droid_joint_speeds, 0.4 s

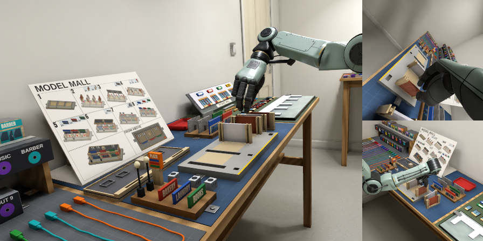R joints 47 22 87 45 -107 -105, 529 -274 109, 28 -6 -96, 37 93 6, 14, tips 19 40 149, 30 73 150, 8 73 150, -13 48 80. Torso joints 756. Base. Camera 523 670 281, 24 -95 -21, -97 -23 -10

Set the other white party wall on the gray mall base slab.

[0.25, 0.05, -0.14, 0.06, 0.03, -0.56, 0.87, 0.000, 0.000, 0.000, 0.000, 0.000, 0.000, 0.000, 0.000, 0.000, 0.000, 0.000, 0.000, 0.000, 0.000, 0.000, 0.000]
